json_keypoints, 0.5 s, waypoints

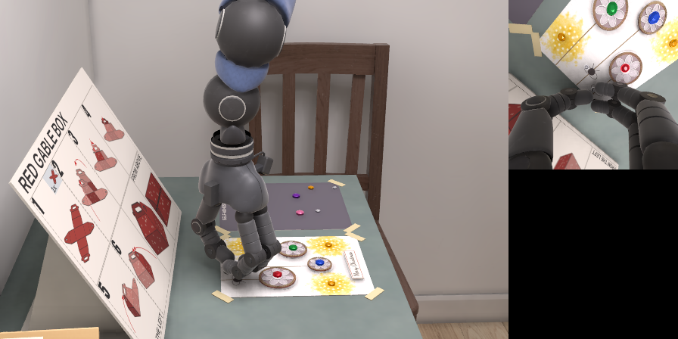R 707 -506 821, -1 0 -100, -8 100 0, 0, tips 0 -12 159, 15 11 161, -15 7 159. Base. Camera 1353 211 1426, -63 -66 -42, -73 69 1
{"arm": {"points": [707.4, -506.3, 940.8, 707.5, -516.3, 820.8, 706.0, -496.3, 820.8], "thumb": [0.0, -11.8, 158.5], "index": [15.2, 11.2, 160.6], "middle": [-15.2, 7.1, 158.7]}, "base": [0.0, 0.0, 0.000]}

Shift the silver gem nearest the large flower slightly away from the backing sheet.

{"arm": {"points": [713.7, -498.2, 933.3, 713.9, -508.5, 813.3, 712.3, -488.0, 813.3], "thumb": [0.0, -10.8, 157.5], "index": [15.2, 6.8, 158.4], "middle": [-15.2, 7.4, 158.9]}, "base": [-0.1, -0.1, 0.000]}
